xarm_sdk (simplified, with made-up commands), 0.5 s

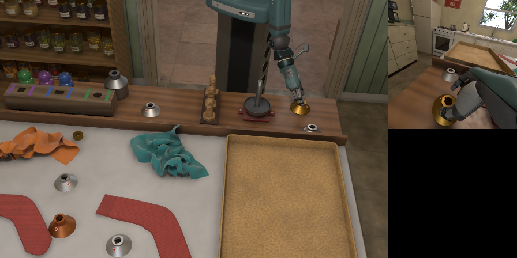R 340 475 54, -19 46 -87, 92 38 0, 31, tips 15 15 124, 15 79 125, 6 44 74. Base. Camera 1675 824 1163, -60 -38 -70, -54 84 0
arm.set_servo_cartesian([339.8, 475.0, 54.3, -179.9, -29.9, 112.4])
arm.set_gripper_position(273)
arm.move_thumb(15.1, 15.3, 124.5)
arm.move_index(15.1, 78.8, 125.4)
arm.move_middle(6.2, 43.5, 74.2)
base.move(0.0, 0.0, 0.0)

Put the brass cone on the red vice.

arm.set_servo_cartesian([340.3, 474.5, 37.3, -180.0, -29.8, 112.3])
arm.set_gripper_position(254)
arm.move_thumb(15.1, 16.6, 124.2)
arm.move_index(15.1, 77.3, 125.1)
arm.move_middle(6.0, 43.5, 74.9)
